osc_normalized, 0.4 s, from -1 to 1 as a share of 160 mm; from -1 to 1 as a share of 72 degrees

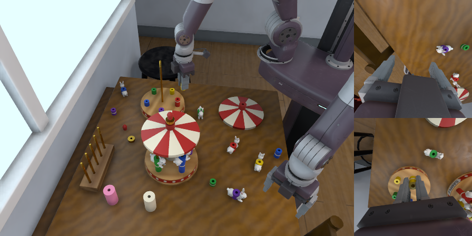R 326 -407 121, 0 1 -100, 32 95 1, 19. L 467 144 126, 0 0 -100, 0 -100 0, 94. Base. Camera 921 199 829, -46 -50 -73, -73 68 0

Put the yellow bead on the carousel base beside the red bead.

[0.006, -0.356, -0.179, 0.001, -0.001, -0.080, 0.99, 0.000, -0.004, 0.000, 0.000, 0.000, 0.000, -1.00, 0.000, 0.000, 0.000]
